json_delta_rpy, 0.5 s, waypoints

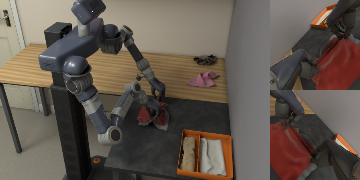R 370 79 58, 0 3 -100, 92 39 1, 2, tips 15 35 126, 22 51 126, 4 53 126, -13 47 122, -28 49 110. L 358 242 59, 0 -3 -100, -97 23 -1, 0, tips 15 -36 125, 21 -51 126, 4 -52 125, -12 -47 121, -27 -49 109. Base. Camera 689 -1295 1129, -25 81 -54, 96 29 -1

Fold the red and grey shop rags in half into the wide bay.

{"right": {"position": {"x": 2.8, "y": -0.9, "z": 34.5}, "grip": 0.00, "thumb": {"thumb_x": 0.7, "thumb_y": 15.5, "thumb_z": -4.9}, "index": {"index_x": -2.1, "index_y": -8.3, "index_z": -2.8}, "middle": {"middle_x": 0.3, "middle_y": -5.7, "middle_z": -2.8}, "ring": {"ring_x": 0.0, "ring_y": -0.2, "ring_z": -0.1}, "little": {"little_x": 0.1, "little_y": 0.0, "little_z": 0.0}}, "left": {"position": {"x": 3.5, "y": 1.3, "z": 34.1}, "rotation": {"roll": 0.1, "pitch": 0.0, "yaw": 0.0}, "thumb": {"thumb_x": 0.7, "thumb_y": -13.5, "thumb_z": -4.4}, "index": {"index_x": -1.1, "index_y": 8.5, "index_z": -3.2}, "middle": {"middle_x": 0.2, "middle_y": 2.6, "middle_z": -1.4}, "ring": {"ring_x": 0.0, "ring_y": 0.1, "ring_z": 0.0}, "little": {"little_x": -0.4, "little_y": -0.5, "little_z": 0.0}}, "base": {"forward": 0.1, "left": 0.0, "turn_left": 0.0}}
